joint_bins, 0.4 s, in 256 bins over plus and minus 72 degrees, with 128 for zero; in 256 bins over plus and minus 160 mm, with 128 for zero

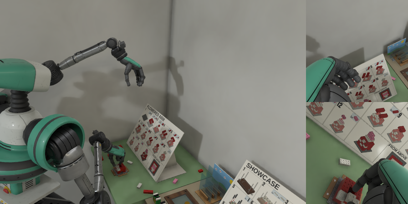R joints 11 22 -33 125 -13 -100 63, 422 -147 56, 2 1 -100, 86 -50 1, 10, tips 15 29 125, 16 63 126, 7 44 63, -10 42 57, -22 41 51. L joints 125 -11 -81 35 111 -79 26, 510 -197 499, -27 -22 -94, -82 57 10, 45, tips 15 -17 124, 21 -77 125, 4 -77 125, -13 -77 122, -28 -80 109. Torso joints 266. Base. Camera -427 -862 878, 79 47 -38, 52 -85 3

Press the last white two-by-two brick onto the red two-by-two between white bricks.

130 131 126 130 121 130 128 39 128 129 128 128 128 128 128 128 132 128 126 132 128 128 131 128 128 128 128 128 128 128 120 128 128 128 128 128 128 128 128 128 128 128 128 128 128 128 128 128 128 128
